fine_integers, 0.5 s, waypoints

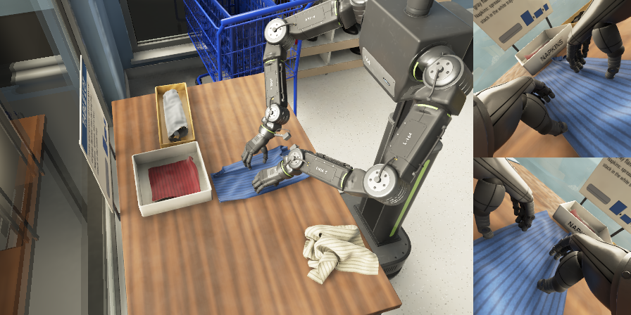R 492 -61 823, 1 16 -99, 98 19 4, 50, tips 12 8 104, 18 71 105, 3 70 105, -11 71 102, -23 73 92. L 489 44 823, 0 -16 -99, -97 23 -4, 50, tips 13 -8 105, 18 -71 105, 3 -71 105, -11 -71 102, -23 -73 91. Base. Camera 784 853 1906, -16 -66 -74, -96 26 -3
49189,-6067,82301,-19266,-23486,-1976,4960,1244,821,10441,1787,7051,10497,307,7031,10507,-1073,7106,10205,-2277,7280,9205,48921,4373,82324,18842,-23830,1974,5039,1261,-759,10465,1755,-7052,10523,348,-7066,10535,-1065,-7090,10244,-2304,-7300,9147,0,0,0

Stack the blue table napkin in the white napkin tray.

49164,-6000,81098,-19269,-23496,-1988,4932,1251,830,10443,1783,7069,10497,311,7049,10509,-1067,7070,10205,-2268,7277,9206,48915,4269,81144,18854,-23833,1984,5006,1266,-760,10466,1750,-7104,10516,351,-7080,10538,-1060,-7064,10232,-2298,-7315,9144,4,-1,3
